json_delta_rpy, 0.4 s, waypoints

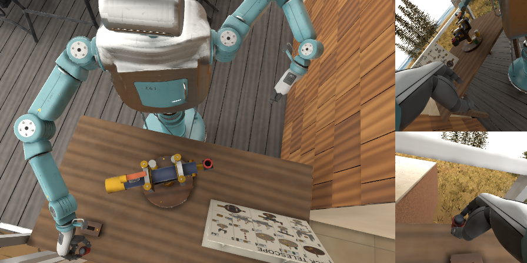R 690 -344 87, 34 37 -87, 74 -67 0, 15, tips 15 26 124, 15 67 125, 7 44 64. L 172 459 224, 0 0 -100, -77 64 0, 33, tips 15 -14 124, 15 -80 125, 6 -44 74. Base. Camera 625 70 1122, -34 5 -94, 10 100 2

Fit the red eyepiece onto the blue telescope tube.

{"right": {"position": {"x": -14.9, "y": 96.4, "z": 39.8}, "rotation": {"roll": 0.0, "pitch": 0.2, "yaw": 6.3}, "grip": 0.00, "thumb": {"thumb_x": 1.0, "thumb_y": 12.5, "thumb_z": -2.8}, "index": {"index_x": 2.4, "index_y": -12.1, "index_z": -3.0}, "middle": {"middle_x": 0.0, "middle_y": 1.0, "middle_z": -1.0}}, "left": {"position": {"x": -0.1, "y": -0.1, "z": -0.2}, "thumb": {"thumb_x": 0.1, "thumb_y": 0.0, "thumb_z": 0.0}, "index": {"index_x": 0.2, "index_y": 0.2, "index_z": 0.0}, "middle": {"middle_x": 0.0, "middle_y": 0.0, "middle_z": 0.1}}}
